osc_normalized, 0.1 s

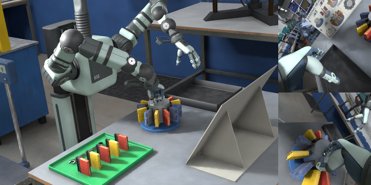R 458 -37 102, 1 0 -100, -22 98 0, 13, tips 14 22 90, 14 58 91, 5 37 62, -8 34 55. L 442 242 184, 0 1 -100, -100 4 0, 81, tips 13 10 103, 18 -89 104, 3 -89 105, -11 -90 102. Base. Camera 1416 -1276 784, -60 71 -37, 79 61 -9

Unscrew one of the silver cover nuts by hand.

[-0.003, -0.004, -0.002, 0.004, 0.004, -0.323, 0.68, 0.000, 0.000, 0.000, 0.000, 0.000, 0.000, 0.000, 0.000, 0.000, 0.000, 0.000, 0.000, 0.000, 0.000, 0.000, 0.000, 0.000, 0.000, -1.00, 0.000, 0.000, 0.000, 0.000, 0.000, 0.000, 0.000, 0.000, 0.000, 0.000, 0.000, 0.000, 0.000, 0.000, 0.000]
